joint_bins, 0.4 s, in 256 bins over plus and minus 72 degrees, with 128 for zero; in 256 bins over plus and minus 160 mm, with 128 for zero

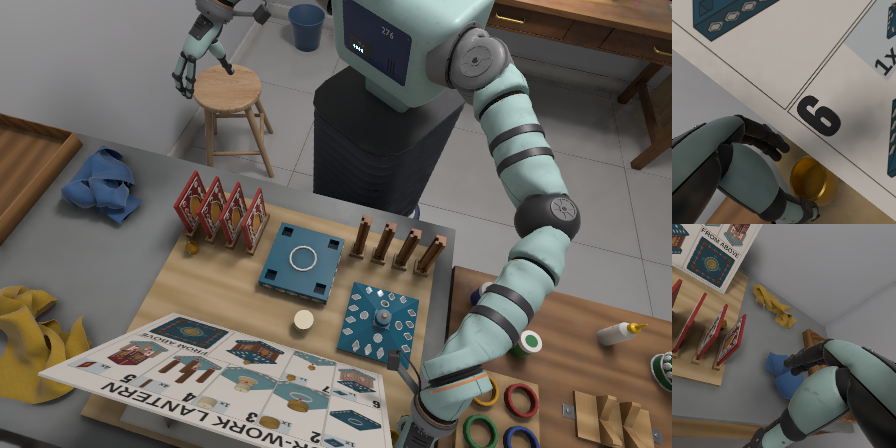R joints 104 70 -66 131 -139 108 -129, 450 -134 1053, 0 0 -100, 100 0 0, 81, tips 13 -10 103, 18 89 104, 3 90 105. L joints 59 73 -49 60 84 -58 43, 633 548 861, 0 0 -100, -93 -38 0, 55, tips 13 -5 105, 18 -73 106, 3 -73 105. Torso joints 195. Base. Camera 721 430 1543, -40 -30 -87, -70 71 7

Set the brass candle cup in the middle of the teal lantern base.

128 128 128 128 128 128 128 255 128 128 128 128 128 128 128 128 128 128 127 128 127 128 128 128 175 128 128 128 128 128 128 128 128 128 128 128 128 128
